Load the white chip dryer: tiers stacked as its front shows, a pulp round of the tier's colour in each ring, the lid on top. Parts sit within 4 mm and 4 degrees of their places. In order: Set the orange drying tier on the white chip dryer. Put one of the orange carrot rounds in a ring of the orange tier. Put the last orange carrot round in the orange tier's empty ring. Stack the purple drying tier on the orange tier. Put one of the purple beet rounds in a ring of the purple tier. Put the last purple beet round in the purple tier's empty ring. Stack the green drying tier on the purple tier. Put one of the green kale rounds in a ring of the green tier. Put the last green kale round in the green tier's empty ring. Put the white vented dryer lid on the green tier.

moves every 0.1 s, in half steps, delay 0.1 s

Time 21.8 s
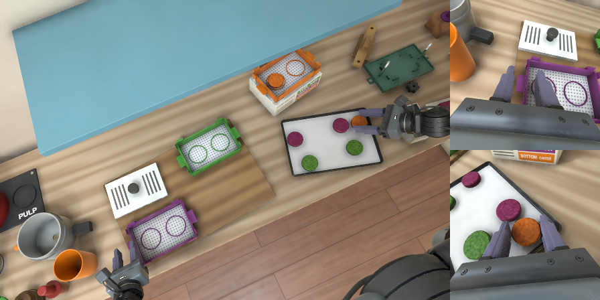C570 R590736355425558533541500591051e692639338 L411720257464559573590500544036e473613192

R500500500500500500496
R500498502
R500484502
R495466505500502500500
R476452521500508500500
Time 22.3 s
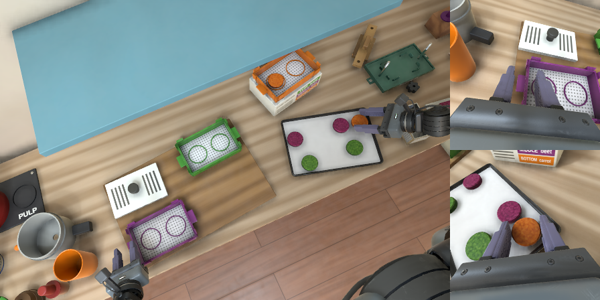C570 R590733356426558533541500591051e693639339 L411720257464559573590500544036e473613192

R456444539500516500500
R438442553500522500500
R432444560500526500500e457500525
R429444563500528500500
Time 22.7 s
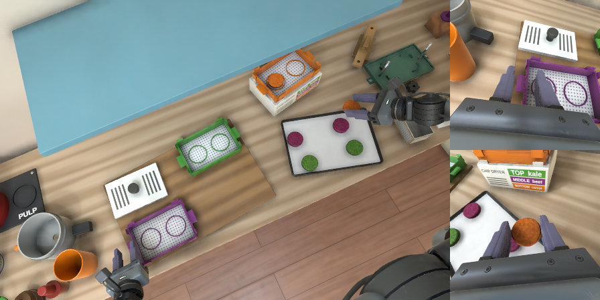C570 R580721365431558543553500585051e691636342 L411720257464559573590500544036e473613192

R429442563500528500500
R432444562500526500500
R431448564500526498500
R427462565500528498500
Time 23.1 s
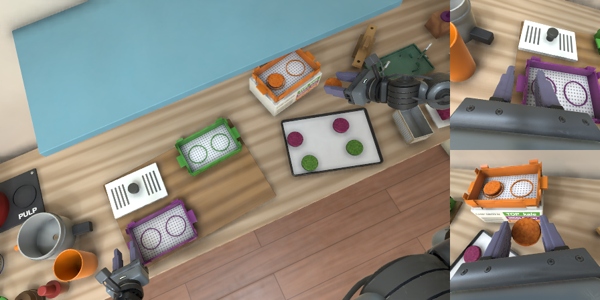C570 R564709379441558556569500572051e679637347 L411720257464559573590500544036e473613192

R422478568500528500500
R422492566500526500500
R430498559500524500500
R448500545500518500500
